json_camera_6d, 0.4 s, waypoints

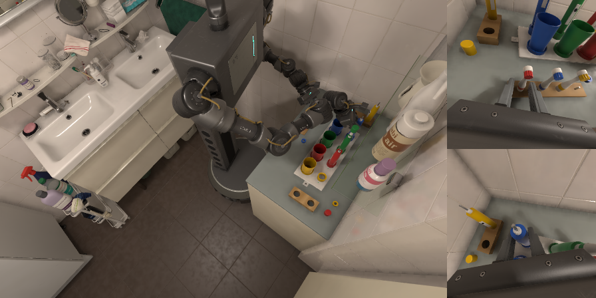R 621 -115 1040, 76 43 49, -24 88 -41, 27. L 517 -213 1238, 59 79 19, -77 62 -18, 29. Base. Camera 1093, -16 -46 -88
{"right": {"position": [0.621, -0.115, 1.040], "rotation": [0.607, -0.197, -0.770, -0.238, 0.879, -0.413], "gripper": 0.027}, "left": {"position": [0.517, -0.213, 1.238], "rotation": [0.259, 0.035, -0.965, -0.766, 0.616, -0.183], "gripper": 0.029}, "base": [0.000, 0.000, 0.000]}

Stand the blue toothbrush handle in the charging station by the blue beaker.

{"right": {"position": [0.625, -0.106, 1.057], "rotation": [0.607, -0.197, -0.770, -0.238, 0.879, -0.413], "gripper": 0.021}, "left": {"position": [0.517, -0.213, 1.238], "rotation": [0.259, 0.035, -0.965, -0.766, 0.616, -0.183], "gripper": 0.029}, "base": [0.000, 0.000, 0.000]}
